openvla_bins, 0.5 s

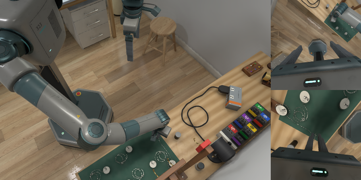R 120 267 1104, 1 52 86, -85 -45 28, 18. L -8 -190 816, 0 52 86, -19 84 -51, 128. Camera 1849, -1 -52 -86

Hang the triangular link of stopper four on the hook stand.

127 134 138 128 128 127 35 128 128 128 128 128 128 255
